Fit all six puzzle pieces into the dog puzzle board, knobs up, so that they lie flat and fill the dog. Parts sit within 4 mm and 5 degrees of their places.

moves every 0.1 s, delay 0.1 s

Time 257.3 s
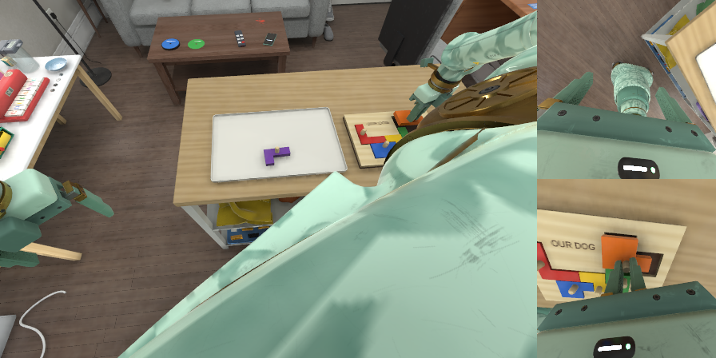C563 R621641377500600499591500542012e607538324 L421594270500600500575500566110e386563212 E459562

R500503500
R500504499
R500505499
R500506500
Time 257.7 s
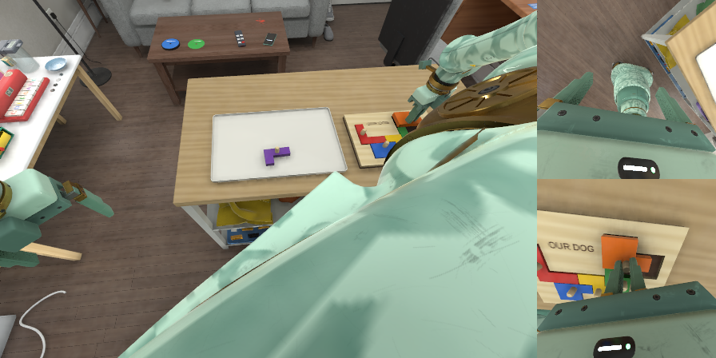C563 R621643377500600499591500542012e606540325 L421594270500600500575500566110e386563212 E459562

R500507500
R500507500
R500505500
R500502500
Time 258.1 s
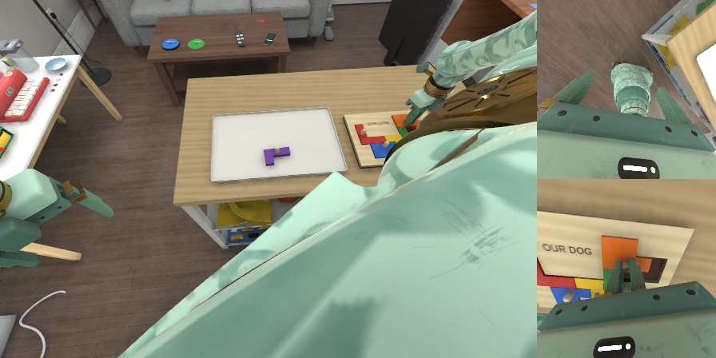C563 R621646377500600499591500542012e605542326 L421594270500600500575500566110e386563212 E459562

hold
hold
R500501500500500500513
hold
hold
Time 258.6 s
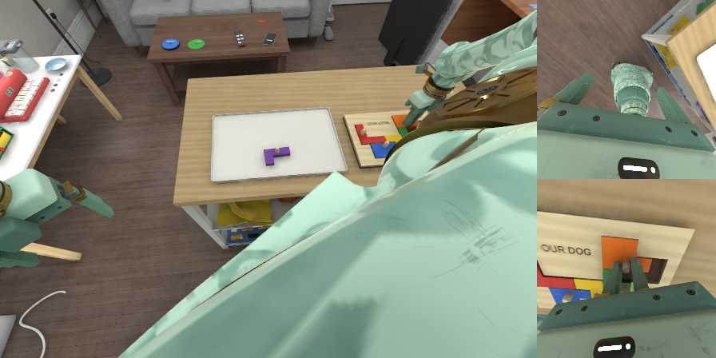C563 R621646377500600499591500542025e605542326 L421594270500600500575500566110e386563212 E459562

hold
R500498500
R500494500
R500488499
R500482499
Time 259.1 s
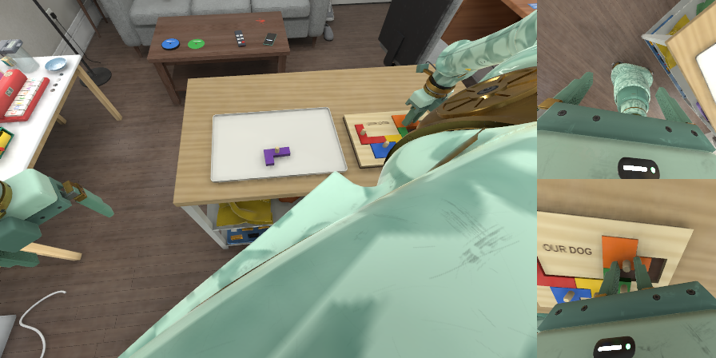C563 R621644377500600499591500542025e605542326 L421594270500600500575500566110e386563212 E459562

R495480498
R486480496500499500500
R472483493500497500500
R457487489500496501500
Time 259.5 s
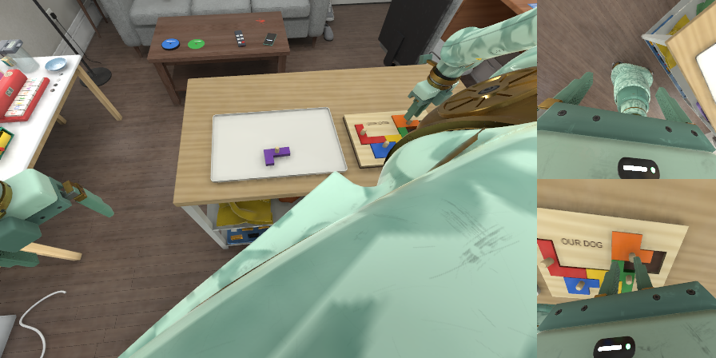C563 R616636376501600500590500543025e608535322 L421594270500600500575500566110e386563212 E459562

R446493486500495501500
R441497485499495500500
R439499485499495500500
R439500485499495501500
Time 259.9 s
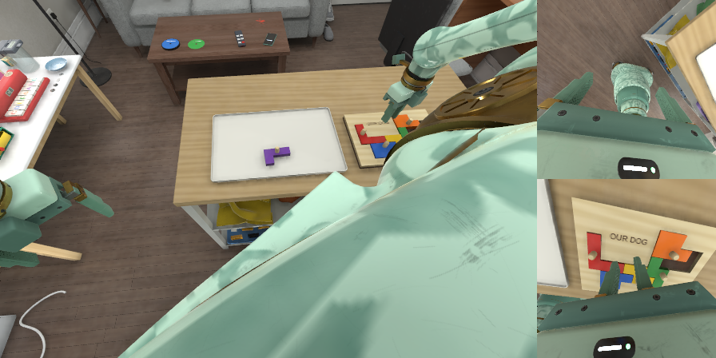C563 R590634370501600500586499550025e609529321 L421594270500600500575500566110e386563212 E459562

R438500484499494501500
R438500484500494500500
R438500485500495500500
R439500485499495501500
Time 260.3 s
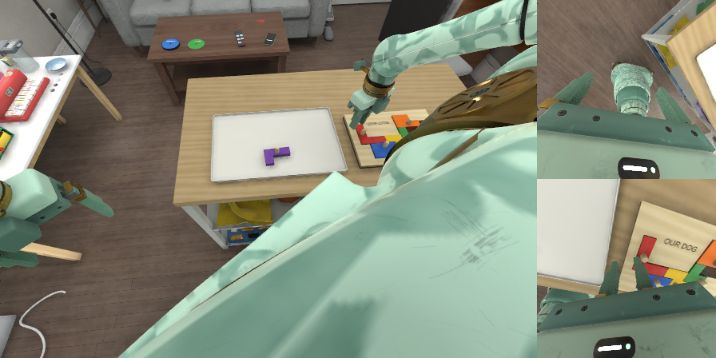C563 R564634363501600500582499557025e606534325 L421594270500600500575500566110e386563212 E459562

R439500485499495501500
R438500484500494500500
R439499485500494500500e475533519
R439499485500495500500
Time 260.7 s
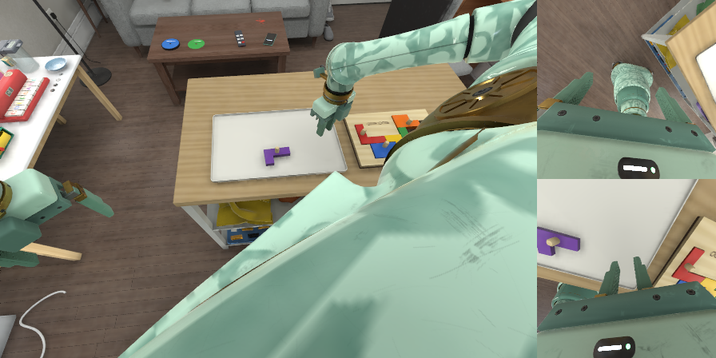C563 R537634357501600499577500564025e598548332 L421594270500600500575500566110e386563212 E459562

R440500486500495500500
R443503485499495500500
R452504488500495501500
R465506490
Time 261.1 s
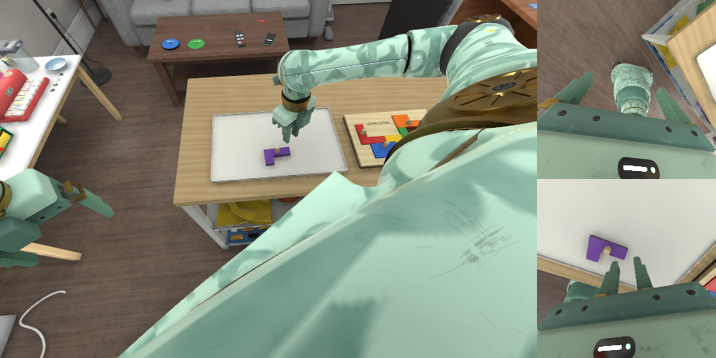C563 R516634351501600499573500569025e586558338 L421594270500600500575500566110e386563212 E459562

R480507494500498500500
R492506497
R499505500
R501504500
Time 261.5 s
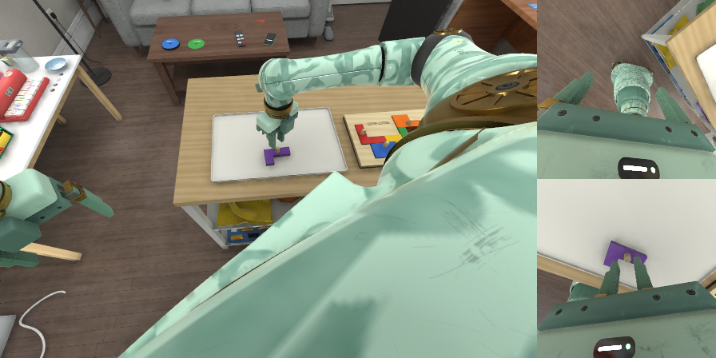C563 R508637349501600499571500571025e578564340 L421594270500600500575500566110e386563212 E459562

hold
hold
hold
hold
R501505499
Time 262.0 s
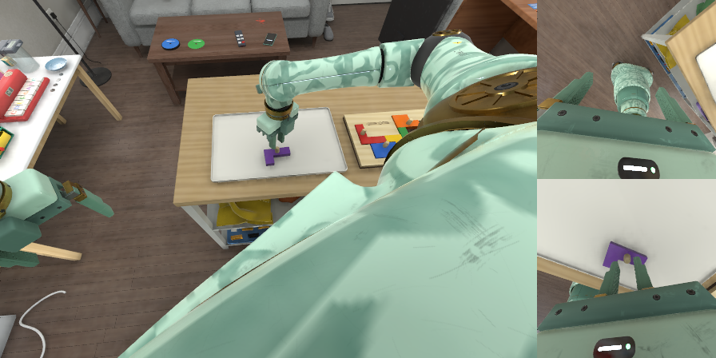C563 R508638349500600499571500571025e578565340 L421594270500600500575500566110e386563212 E459562

R501512499
R501517499
R501518499
R501514499
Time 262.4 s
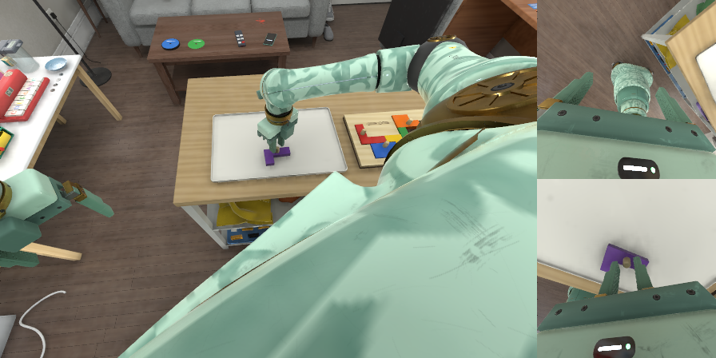C563 R509643349501600499571500571025e577566340 L421594270500600500575500566110e386563212 E459562

R500507500
R500503500
hold
hold
